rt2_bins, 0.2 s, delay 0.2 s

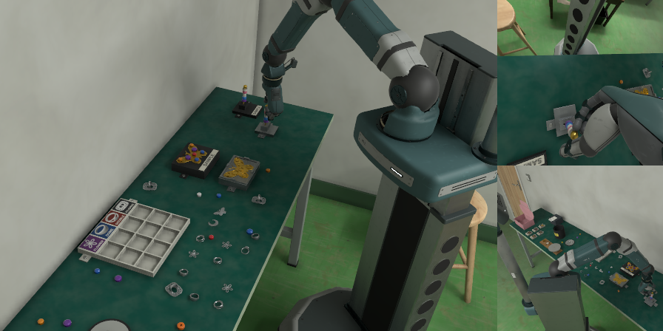R 117 -557 89, -9 -60 -80, 12 79 -60, 18, tips 14 4 125, 19 37 109, 5 39 107. Base. Camera 965 846 1083, -39 -70 -60, -89 45 6

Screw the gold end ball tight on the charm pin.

0 128 128 128 128 128 128 255 128 132 128 128 128 128 128 128 128 128 128 128
